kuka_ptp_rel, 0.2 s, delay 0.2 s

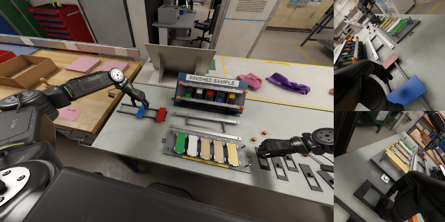R joints 77 84 -103 97 127 -62 -96, 376 -378 897, 0 0 -100, -3 100 0, 14, tips 13 21 104, 13 58 105, 6 37 62, -8 34 56, -18 33 50. L joints 69 59 -81 87 116 -66 -74, 500 257 934, 1 0 -100, 1 100 0, 50, tips 13 -8 105, 19 -71 106, 6 -71 106, -9 -34 55, -18 -32 50. Torso joints 763. Base. Camera 127 16 1426, 60 14 -79, 22 -97 0

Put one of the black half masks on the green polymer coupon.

R: PTP_REL {A1 0.02, A2 0.06, A3 0.02, A4 0.14, A5 -0.05, A6 0.01, A7 0.10}
R: GRIP(7.5)
R: SET_thumb({thumb_x -0.1, thumb_y 2.0, thumb_z 0.0})
R: SET_index({index_x 0.1, index_y -2.6, index_z 0.0})
L: GRIP(49.9)
